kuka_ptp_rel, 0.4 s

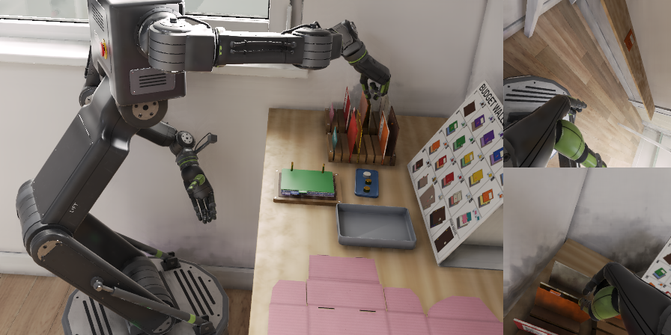R joints 86 12 -99 58 -126 67 -86, 682 -85 898, 9 15 -98, 84 -54 0, 0, tips 15 37 124, 16 57 126, 7 43 74, -10 40 66, -21 39 59. L joints -19 9 -19 81 67 -59 33, 176 -23 607, -40 -91 -8, -52 16 84, 96, tips 15 12 123, 21 -106 124, 4 -106 125, -13 -107 122, -28 -104 102. Torso joints 409. Base. Camera -338 -1427 1616, 37 78 -51, 91 -41 3

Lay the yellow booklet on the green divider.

R: PTP_REL {A1 -1.10, A2 -3.93, A3 -0.01, A4 -5.66, A5 0.23, A6 -1.28, A7 -1.16}
